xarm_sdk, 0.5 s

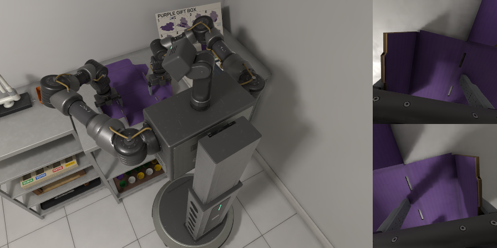R 532 -86 16, 0 5 -100, -7 -100 -5, 104. L 552 204 16, -1 -5 -100, -7 -100 5, 104. Base. Camera -370 346 1091, 47 -33 -82, -54 -84 3
right.set_servo_cartesian([532.4, -85.8, 16.0, -177.2, 0.1, -3.9])
right.set_gripper_position(803)
left.set_servo_cartesian([551.9, 204.4, 16.0, 177.3, 0.2, -3.8])
left.set_gripper_position(803)
base.move(0.0, 0.0, 0.0)

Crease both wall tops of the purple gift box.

right.set_servo_cartesian([532.8, -75.5, 36.9, -177.1, 0.0, -3.9])
left.set_servo_cartesian([551.5, 194.5, 37.3, 177.3, 0.1, -3.7])
